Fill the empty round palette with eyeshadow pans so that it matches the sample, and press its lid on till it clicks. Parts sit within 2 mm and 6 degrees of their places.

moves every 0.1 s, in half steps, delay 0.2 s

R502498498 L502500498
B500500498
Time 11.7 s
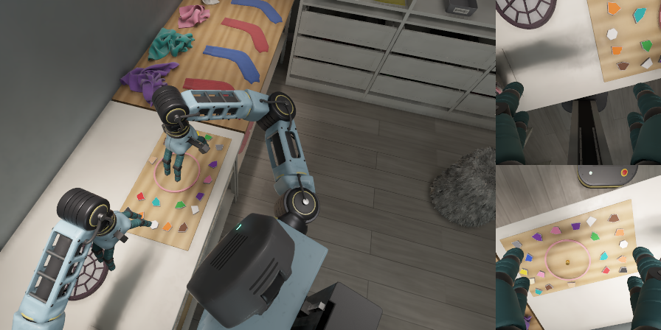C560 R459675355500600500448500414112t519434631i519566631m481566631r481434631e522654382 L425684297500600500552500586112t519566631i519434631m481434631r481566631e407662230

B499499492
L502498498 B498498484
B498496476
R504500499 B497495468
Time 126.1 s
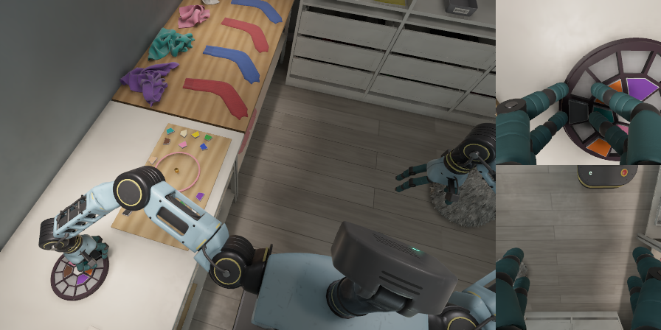C560 R626675336500600500403500526112t519434631i519566631m481566631r481434631e670654283 L380742298507600495438500421027t519522631i519479631m481477631r481523631e441651320

L525462546500510500500
L535466569500516498500e541466533
L545474591500520498500
L552482606500524498500
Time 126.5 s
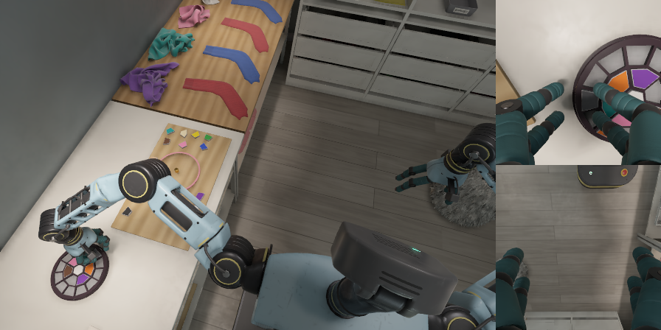C560 R626675336500600500403500526112t519434631i519566631m481566631r481434631e670654283 L383736306507600494434500425030t519523631i519477631m481476631r481524631e446647324

L555490614500524498500
L558496617500524498500
L558500617500524498500e554494537
L557504613500526498500e549500534
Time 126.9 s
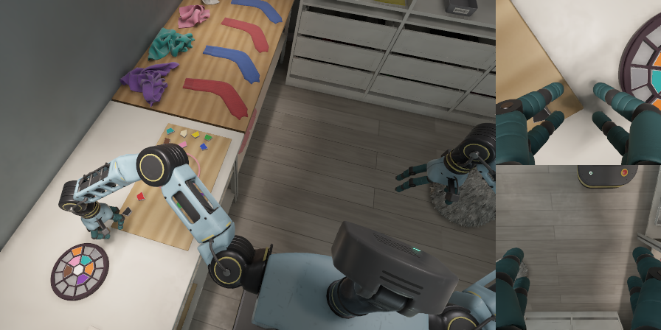C560 R626675336500600500403500526112t519434631i519566631m481566631r481434631e670654283 L393734326506600493424500435030t519523631i519477631m481476631r481524631e457643333

L552512606500524500500e542506529
L546518593500520500500
L533524569502514500500
L522526545502510498500
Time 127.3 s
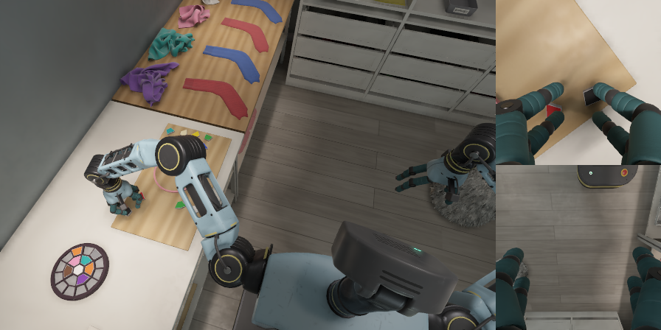C560 R626675336500600500403500526112t519434631i519566631m481566631r481434631e670654283 L402736345505599491415499447030t519523631i519477631m481476631r481524631e465644338

L512526522
L505522507
L502514500
hold
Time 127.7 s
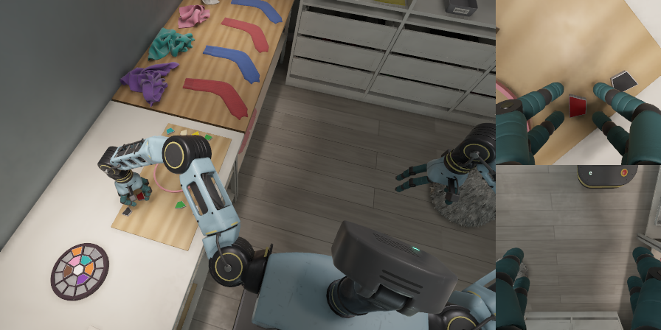C560 R626675336500600500403500526112t519434631i519566631m481566631r481434631e670654282 L405741352506599490413500451030t519523631i519477631m481476631r481524631e466647340

hold
hold
L500510498500498502500t500495500i500505500m500506500r500494500
L500522498
L500524498t500495500m500506500r500494500
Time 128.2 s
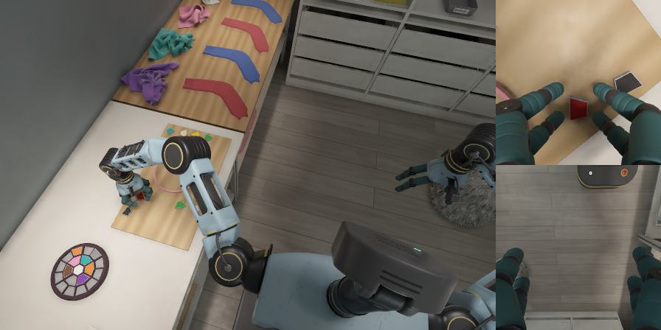C560 R626675336500600500403500526112t519434631i519566631m481566631r481434631e670654282 L405742352506599491413500451030t519523631i519477631m481476631r481524631e466648340

L500518498t500495500i500505500m500506500r500494500
Lt500495500i500505500m500506500r500494500
Lt500495500m500503500r500494500
Lt500495500i500505500m500501499r500499499
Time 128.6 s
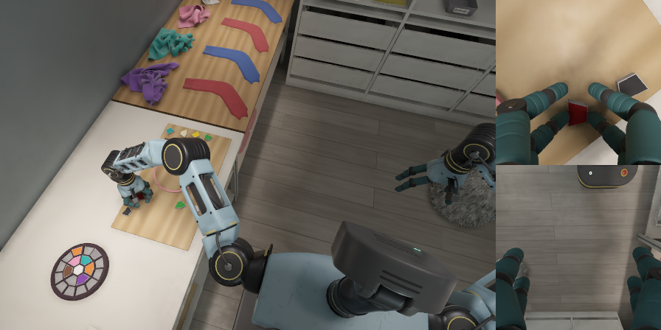C560 R626675336500600500403500526112t519434631i519566631m481566631r481434631e670654282 L405746352505599491413500450017t519516631i519483631m481483632r481517632e465650341

Lt500496500i500505500
Lt500497500
Lt500495498i500507497m500511497r500488496
Lm500511497
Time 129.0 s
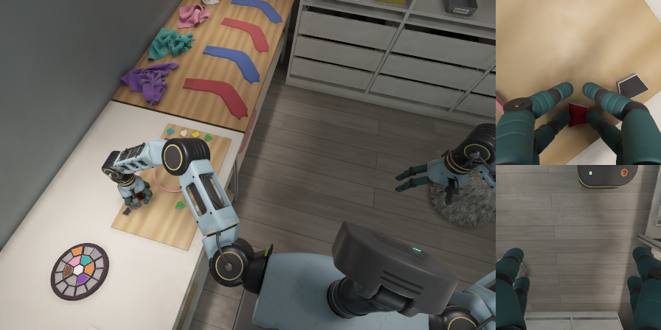C560 R626675336500600500403500526112t519434631i519566631m481566631r481434631e670654283 L405746352505599491413500450006t519511631i519488631m481483631r481517631e465650341

hold
Lt500498499i500503499m500510497r500490498
Lt500497499i500504498m500509497r500490497
L502498498t500497498i500505498m500510496r500489496
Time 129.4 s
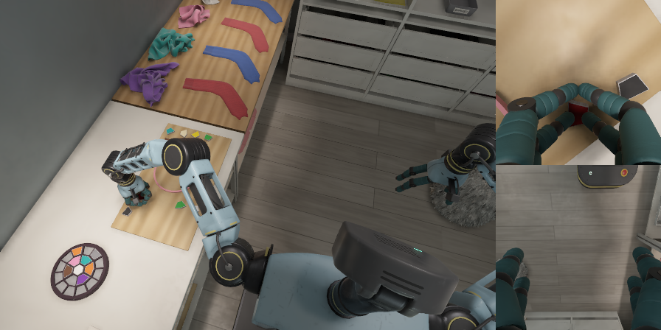C560 R627675336500600500403500526112t519434631i519566631m481566631r481434631e670654283 L405745352505600491413499450000t519507629i519493629m481488630r481511630e465650341

L502492500t500496498i500506497m500512495r500488495
L502482500t500495498i500507497m500513495r500487495
L499470496500498500500t500495498i500508496m500514494r500485494
L496458487500494500500t500494498i500509496m500515494r500484493
L487452476500488500500t500494497i500511495m500517493r500483492
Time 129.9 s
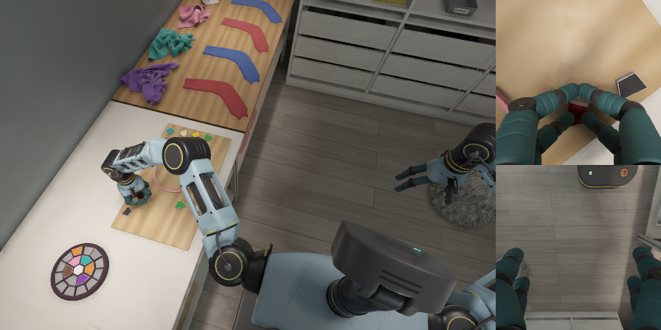C560 R626675336500600500403500526112t519434631i519566631m481566631r481434631e670654283 L405743352505599491414500450000t519506629i519494628m481488630r481511631e466648341

L473454454500478500500t500493496i500512494m500518491r500482491e485476482
L459460432500466500500t500492496i500513494m500519491r500481491
L445472410500454500500i500514493m500520490r500480490
L438480397500446500500t500491496i500515492m500522489r500478489
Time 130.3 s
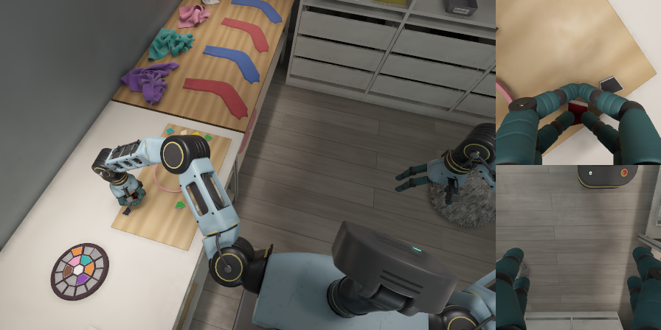C560 R627675336500600500403500526112t519434631i519566631m481566631r481434631e670654282 L401735345506600492420500439000t519505629i519494628m481488631r481511631e464644338

L433490392500444500500t500490495i500516491m500523488r500477488
L431496391500444500500t500489494m500524487r500476487
L429502391500444500500t500490495m500523488r500477488e430528450
L431506391500442500500e431532444
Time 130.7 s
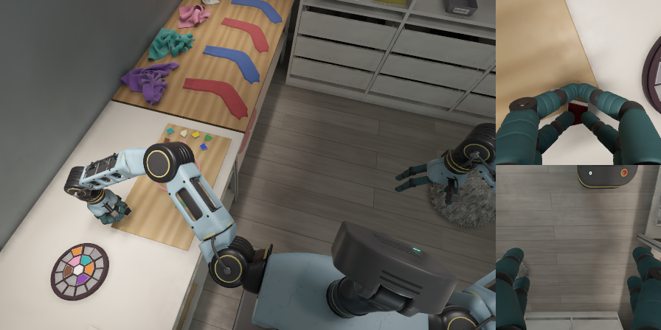C560 R626675336500600500403500526112t519434631i519566631m481566631r481434631e670654282 L389733327509599495445500416000t519505629i519495628m481488631r481511631e454647332

L437516400500446500500e437538443
L443524413500454502500e443542445
L457532435500466502500
L471534454500478502500
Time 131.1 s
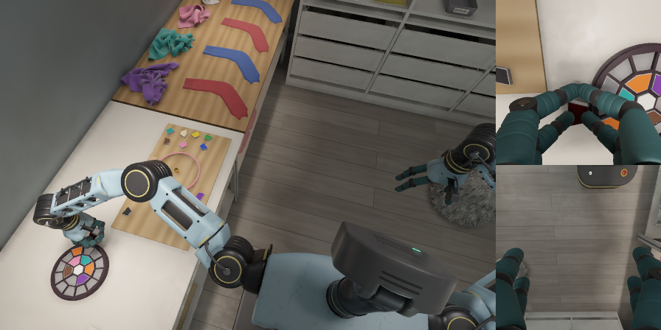C560 R626675336500600500403500526112t519434631i519566631m481566631r481434631e670654282 L377735309511599498476501403000t519505629i519495628m481488631r481511631e442653321

L488532478500488502500i500515491
L496524491
L499514496
hold
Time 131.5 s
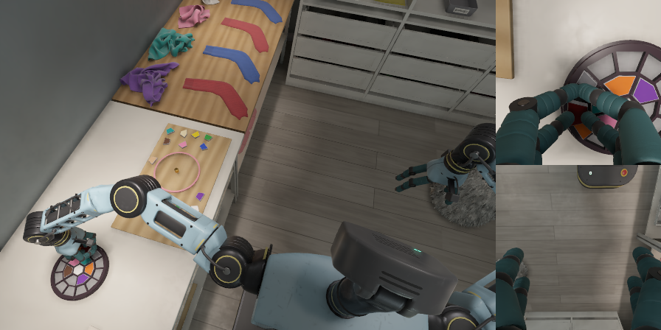C560 R626675336500600500403500526112t519434631i519566631m481566631r481434631e670654282 L373741303511599499486500401000t519505629i519495628m481488631r481511631e437658316

hold
hold
L502500500501500504500
L502502500499500506500
L502504500
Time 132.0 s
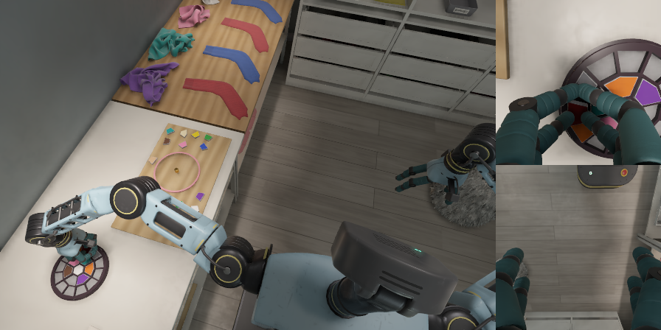C560 R626675336500600500403500526112t519434631i519566631m481566631r481434631e670654282 L373742303510599499486500401000t519505629i519495628m481488631r481511631e437658316

L502504498
L502508498
L502510498
L502510498
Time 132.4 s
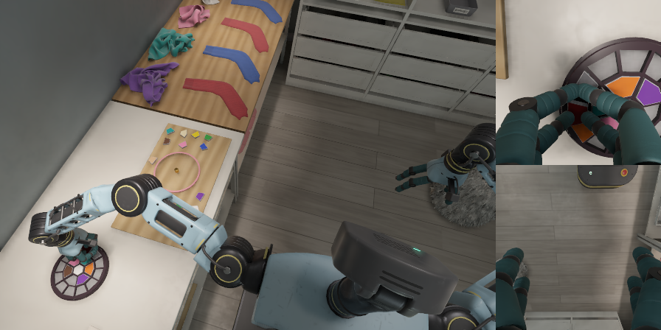C560 R626675336500600500403500526112t519434631i519566631m481566631r481434631e670654282 L373743303508600498486499401000t519505629i519495628m481488631r481511631e438658317

L502508498
hold
hold
hold
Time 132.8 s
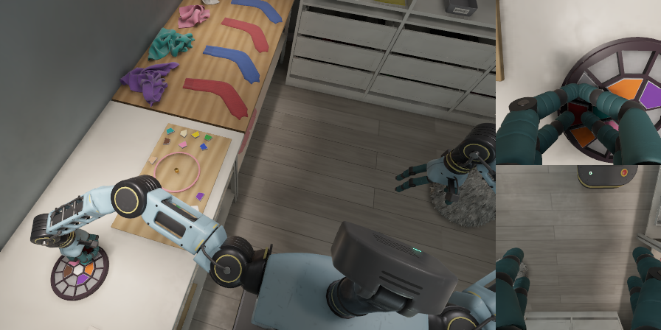C560 R626675336500600500403500526112t519434631i519566631m481566631r481434631e670654282 L373745303508600498486499401000t519505629i519495628m481488631r481511631e437659317

L500500498
L500498498t500497497i500508495m500515492r500485492
L500494498t500509501i500493501m500500498r500500498
L502490498t500517502i500483503m500490500r500511500
L502482500t500516503i500482504m500488501r500513501
L504474499i500487502r500512501
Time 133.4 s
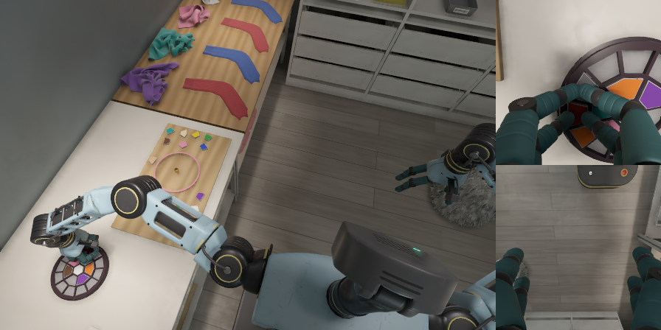C560 R626675336500600500403500526112t519434631i519566631m481566631r481434631e670654283 L373745303508600498486499401001t519510629i519493628m481487630r481511630e437658317

L513466506500496500500
L527462513500490500500m500498500r500502500
L551462531502480500500
L576466549502470498500
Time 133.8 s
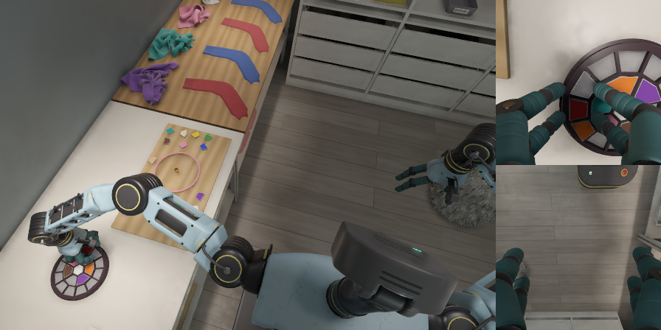C560 R626675336500600500403500526112t519434631i519566631m481566631r481434631e670654282 L374740304507600498487499401030t519523631i519477631m481477631r481524631e440655320

L601474565500460498500e579444565
L617480574500454498500
L624488579500450498500
L627494580501448496500
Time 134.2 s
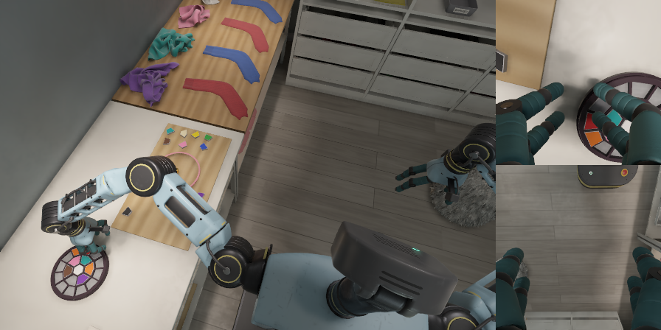C560 R626675336500600500403500526112t519434631i519566631m481566631r481434631e670654283 L388735314507600501507500400031t519524631i519477631m481476631r481524631e453646331

L627500580501448496500
L625500581501450496500
L625500581499450496500e615478530
L625500581501448496500
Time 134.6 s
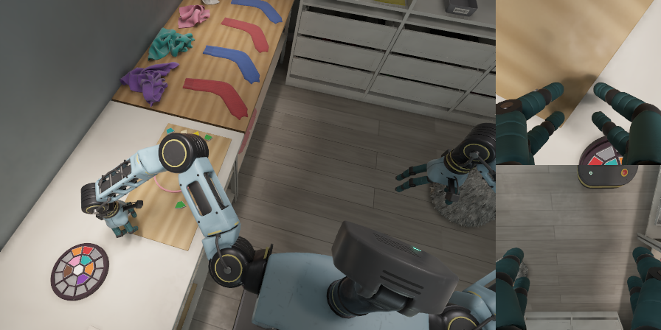C560 R626675336500600500403500526112t519434631i519566631m481566631r481434631e670654283 L410734328507600504538501407031t519524631i519477631m481476631r481524631e473640341

L624500579501448496500
L624500579501448496500
L622502579501450496500
L620506578502450498500e614502489
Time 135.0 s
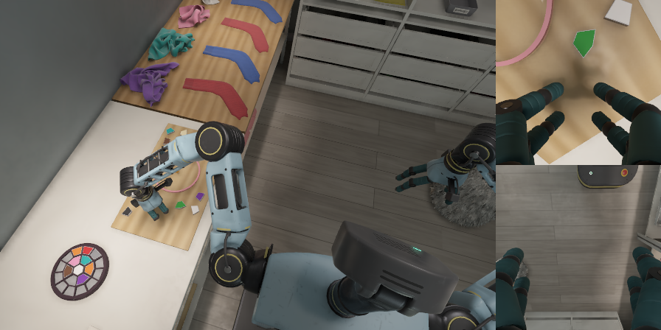C560 R627675336500600500403500526112t519434631i519566631m481566631r481434631e670654283 L432734343506600506565501424031t519524631i519477631m481476631r481524631e495637343

L611514571502454498500e601506486
L599520561502458498500e583512485
L573526545502468498500
L548530530502480498500
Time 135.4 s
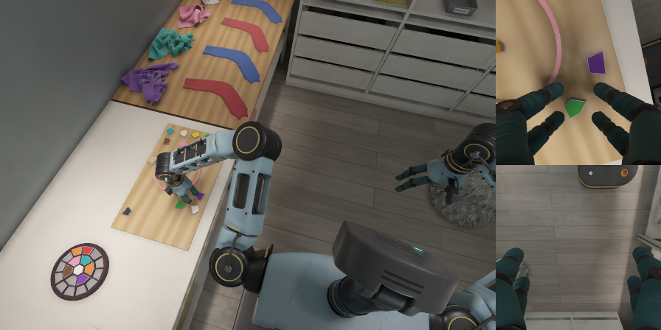C560 R627675336500600500403500526112t519434631i519566631m481566631r481434631e670654282 L452735357504600508584501446031t519524631i519477631m481476631r481524631e514638341

L523528516502490498500
L509524506
hold
L500506498
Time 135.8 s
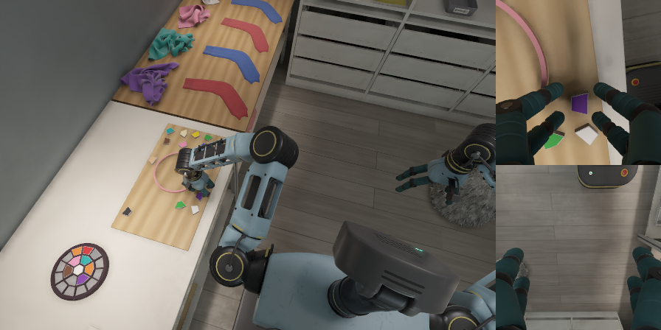C560 R627675336500600500403500526112t519434631i519566631m481566631r481434631e670654282 L461740362504599509590500457031t519524631i519477631m481476631r481524631e518641341

hold
hold
hold
hold
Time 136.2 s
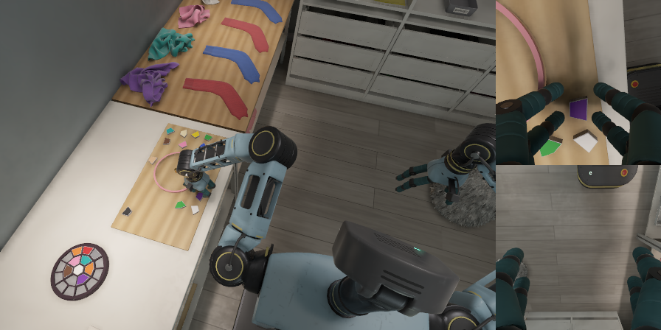C560 R627675336500600500403500526112t519434631i519566631m481566631r481434631e670654282 L461742362504599510590500457031t519524631i519477631m481476631r481524631e518641342

L498500498
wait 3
L500512498t500494500i500504500m500505500r500495500
L499522496
L499526496t500494499i500504500
L500520498t500494499i500504500m500505500r500496500
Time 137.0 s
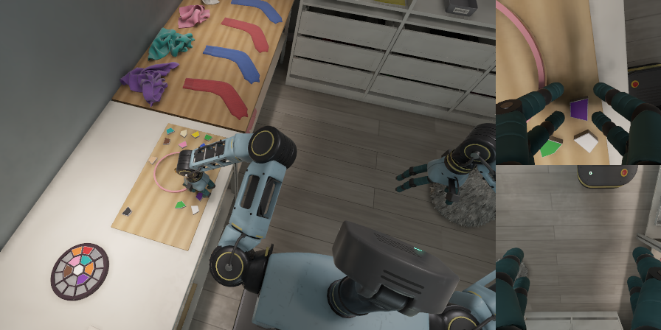C560 R627675336500600500403500526112t519434631i519566631m481566631r481434631e670654282 L461743362504599510590500457026t519521631i519478631m481478631r481522631e517643342

L500510498500498500500t500495500i500504500m500505500r500496500
Lt500496500i500504500m500505500r500496500
Lt500496500i500504500m500499500r500501500
Lt500496500i500504500
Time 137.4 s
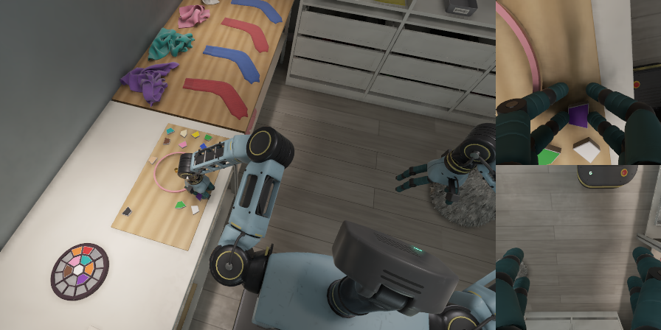C560 R627675336500600500403500526112t519434631i519566631m481566631r481434631e670654282 L461746362504599509591500458015t519514631i519483631m481483631r481518631e517644343

Li500504501
Li500504500
Lt500498499i500504499m500506499r500495499
Lt500496498i500506497m500510497r500491497
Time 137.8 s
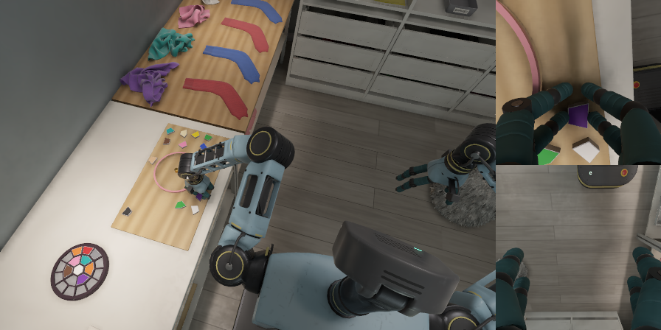C560 R627675336500600500403500526112t519434631i519566631m481566631r481434631e670654282 L461746362504599509591500458006t519510631i519487631m481481631r481519631e517644343

Lt500495498i500506497m500510497r500490497
L500498498
L500496498r500493498
L500492498t500497499i500504498m500506498r500495498
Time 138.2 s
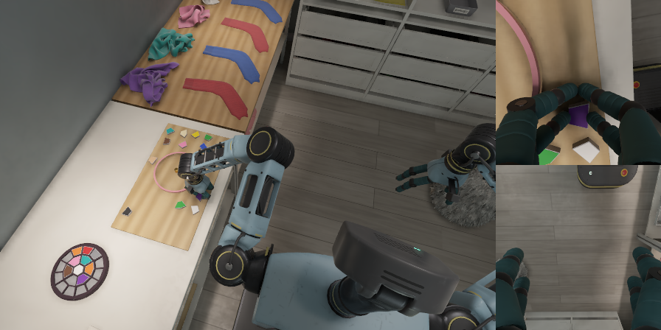C560 R627675336500600500403500526112t519434631i519566631m481566631r481434631e670654282 L461746362504599509591500458000t519506629i519492629m481486630r481514630e517644343

L500482500i500505498m500506498r500494498
L497470496500502500500t500496498i500507497m500507497r500493497
L490460488500504500500t500495498i500508497m500509497r500491497
L477456476500510500500i500509496m500510496r500490496
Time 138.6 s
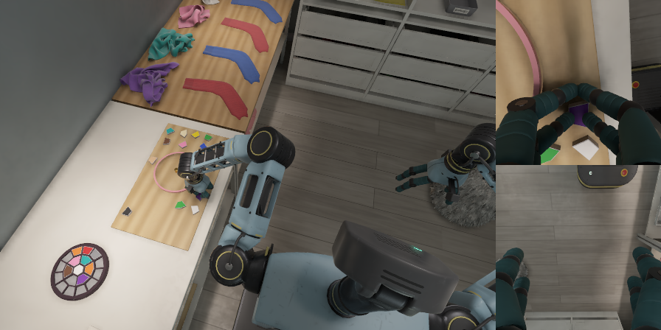C560 R627675336500600500403500526112t519434631i519566631m481566631r481434631e670654282 L461744362504599509591500458000t519505629i519493629m481488629r481512629e518642342

L455456455500518500500t500494498i500510496m500511496r500489496e469470496
L431462433500526500500t500493497i500511495m500512495r500488495e443470502
L411472413500536500500t500492496i500512494m500514494r500486494e416474507
L396482397500542500500i500513493m500515493r500485493e398486511
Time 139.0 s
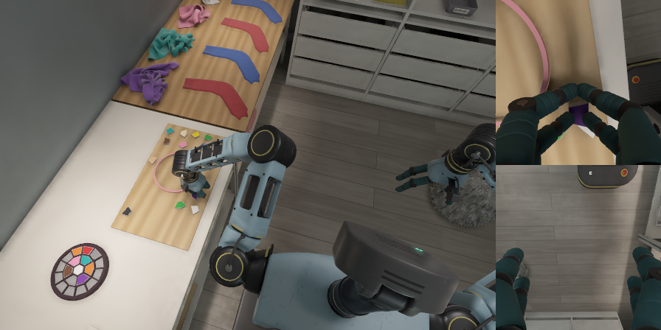C560 R627676336500600500403500526112t519434631i519566631m481566631r481434631e670654282 L456736357505599509587500451000t519505629i519493629m481488630r481512629e513637341

L390490388498544500500t500491495i500514492m500516492r500484492e383492507
L388496386498544500500t500491495i500515492m500517492r500483492e376500500
L388498386498546500500t500490495i500516491m500518491r500482491e372506491
L385500385498546502500t500489494i500517490m500520490r500480490e370514481
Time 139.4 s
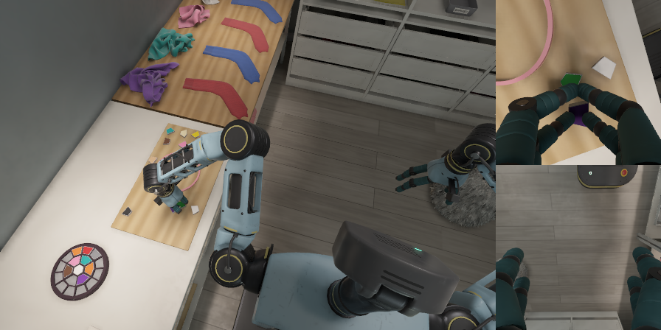C560 R627675336500600500403500526112t519434631i519566631m481566631r481434631e670654282 L437733339508599508572500431000t519504629i519494629m481488630r481512629e493635342

L385500385498546502500i500518490m500521489r500479490
L385500385500546502500t500488493i500519489m500522488r500478489
L383500385500546502500t500487493i500520488m500523487r500477488
L383500385498546502500i500521487m500524487r500476487
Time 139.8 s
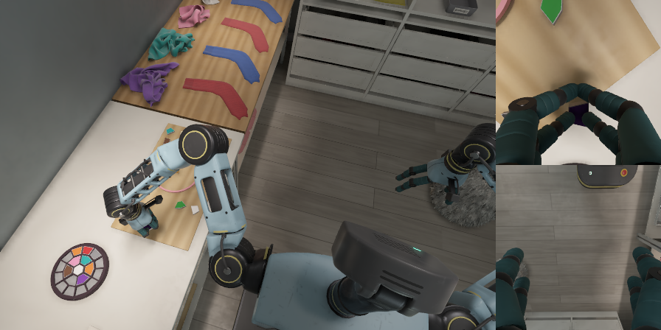C560 R626675336500600500403500526112t519434631i519566631m481566631r481434631e670654282 L417733319510599506550500413000t519504629i519494629m481488630r481512630e469637337

L383500383499546504500t500487493
L385500383499546504500
L383502383501544504500
L385508385500544502500
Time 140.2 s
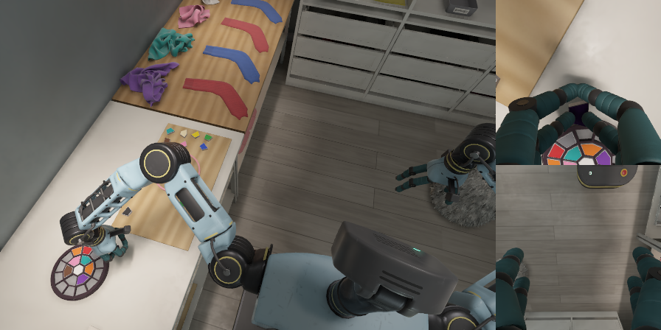C560 R626675336500600500403500526112t519434631i519566631m481566631r481434631e670654282 L396733299511599503524500403000t519504629i519494629m481489630r481512630e449645326

L393516394498542502500
L405524406499538504500
L430532429501528504500m500523487
L455536453501518504500r500477487
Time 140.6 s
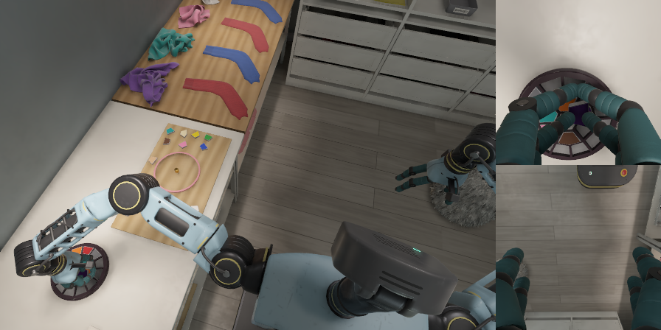C560 R626675336500600500403500526112t519434631i519566631m481566631r481434631e670654283 L377735279512599500497500400000t519504629i519494629m481489630r481512630e434658310

L475532476
L490524490501504504500
L497514496r500476487
hold
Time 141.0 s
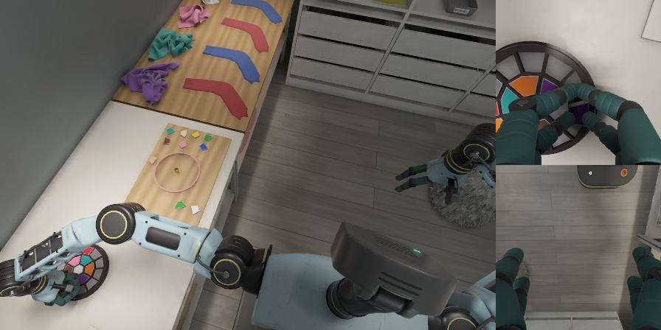C560 R626675336500600500403500526112t519434631i519566631m481566631r481434631e670654283 L369741272512599499486500401000t519504629i519494629m481489630r481512630e430665301

hold
hold
L500500500499500504500
L502502500499500506500
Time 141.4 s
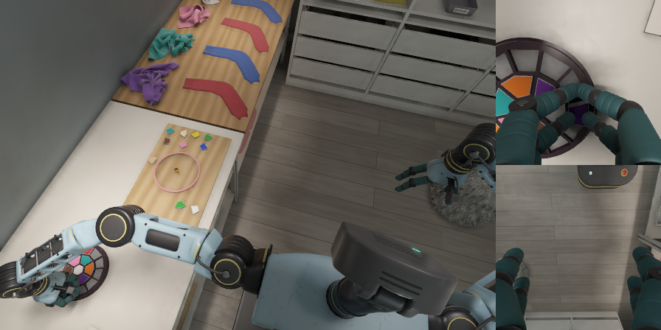C560 R626675336500600500403500526112t519434631i519566631m481566631r481434631e670654283 L368742271510599499486500401000t519504629i519494629m481489630r481512630e430666301

L502502500
L502504500
L500506500
L500510498
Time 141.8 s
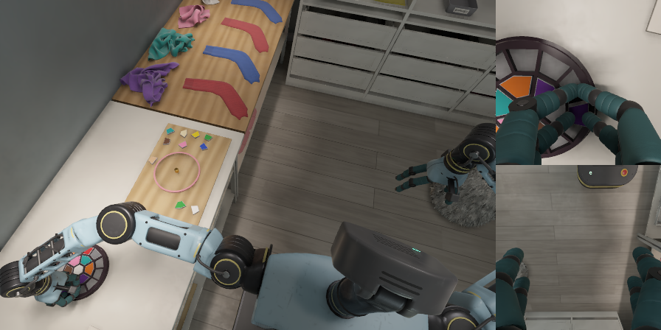C560 R626675336500600500403500526112t519434631i519566631m481566631r481434631e670654283 L368743272508600498486499401000t519504629i519494629m481489630r481512630e430664302

L502510498
L502508498
hold
hold
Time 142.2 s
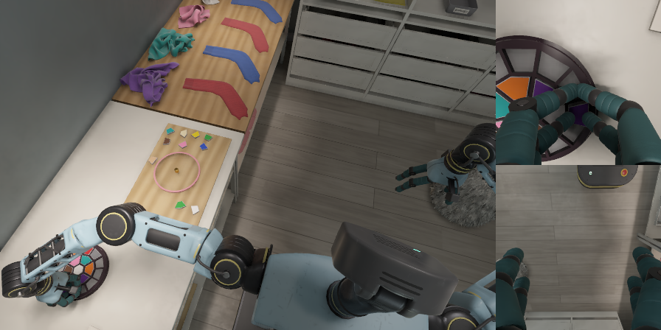C560 R626675336500600500403500526112t519434631i519566631m481566631r481434631e670654283 L369745272508600498486499401000t519504629i519494629m481489630r481512630e430665302

hold
Lt500490494i500518490m500521489r500479489
Lt500501499i500504497m500508496r500491496
L502494498t500514502i500489502m500493501r500506501
L502490498t500518502i500482502m500488501r500511501
L502482498m500486502r500514502
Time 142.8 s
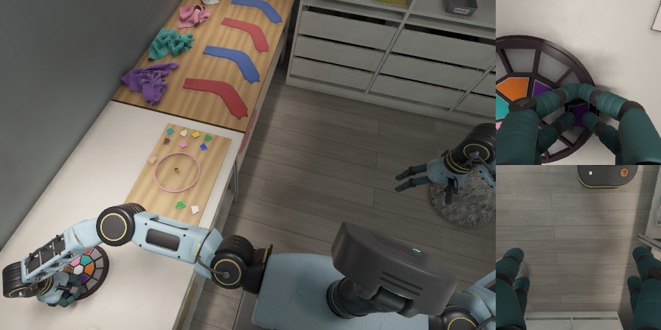C560 R626675336500600500403500526112t519434631i519566631m481566631r481434631e670654283 L368745272508600498486499401000t519508629i519493628m481488629r481512630e430665302

L502474502t500508501m500491501r500509501
L508466511500502500500i500496501m500497501
L518462523500504500500r500501500
L535462548500510500500e528446552
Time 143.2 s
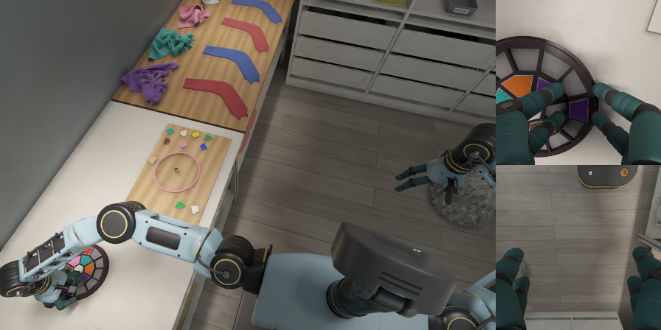C560 R626675336500600500403500526112t519434631i519566631m481566631r481434631e670654283 L369741272508600498486499401030t519523631i519477631m481476631r481524631e431663304

L553468576500514500500r500499500e541432566
L569474601502518498500
L581482617500520498500
L586490625499522496500
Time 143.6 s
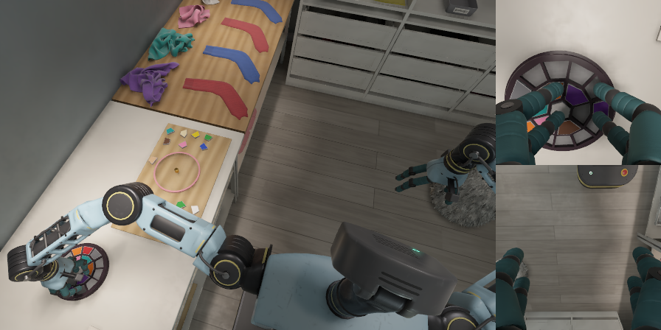C560 R626675336500600500403500526112t519434631i519566631m481566631r481434631e670654283 L377735284507600498479500402031t519523631i519477631m481477632r481524631e438652315

L587496628499522496500
L587498628499522496500
L589498628500522498500e583464556
L589498628500522498500
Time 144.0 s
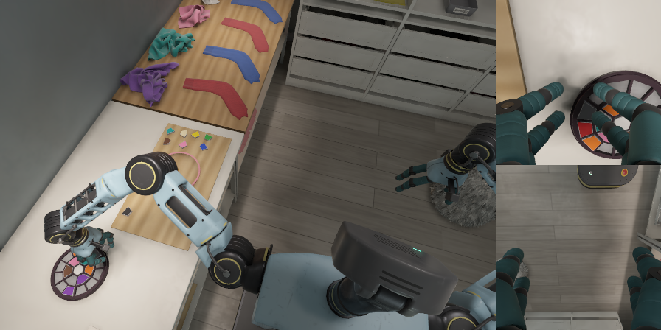C560 R626675336500600500403500526112t519434631i519566631m481566631r481434631e670654283 L391734307507600497466499406031t519523631i519476631m481477632r481523631e452643329

L587498628502522498500
L587498628501522496500
L586500626501522496500
L587500628502522498500e577496531
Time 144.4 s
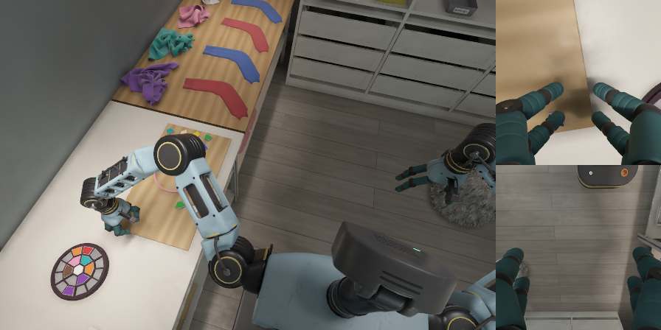C560 R626675336500600500403500526112t519434631i519566631m481566631r481434631e670654283 L407734330507600495453499412031t519523631i519476631m481477632r481523631e468639337

L587500628500522498500e574500525
L585498629500522498500
L585498629502522498500
L584498627502522498500
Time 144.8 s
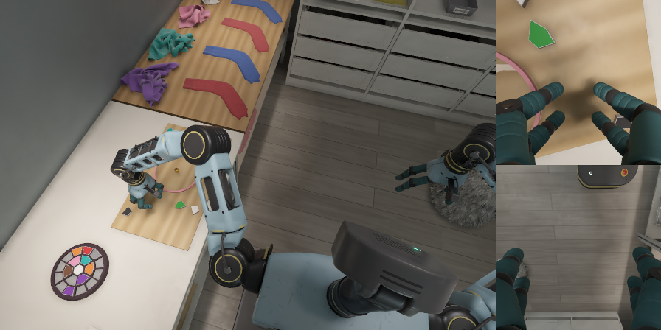C560 R626675336500600500403500526112t519434631i519566631m481566631r481434631e670654283 L422734354507600493442499419031t519523631i519476631m481477632r481523631e482639343

L585500629502522498500e550528519
L585500629502522498500e539528515
L585500629502520500500
L584502627502520500500
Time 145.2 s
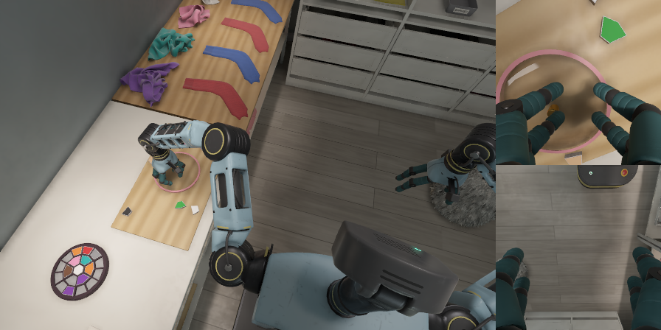C560 R627675336500600500403500526112t519434631i519566631m481566631r481434631e670654282 L437734377507599492431499428031t519523631i519477631m481477632r481523631e491644346

L582504627502520498500
L577512618502520498500
L568518603502518498500
L550526574504514499500
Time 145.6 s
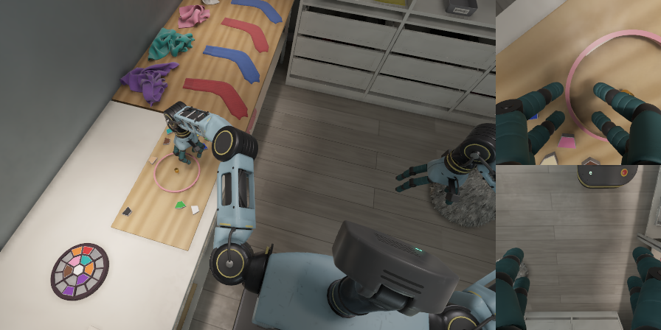C560 R627675336500600500403500526112t519434631i519566631m481566631r481434631e670654282 L452735400506599491423499437031t519523631i519477631m481477632r481523631e494654349

L531528549504508499500e481566508
L516526523504504499500
L506522509
L500514500
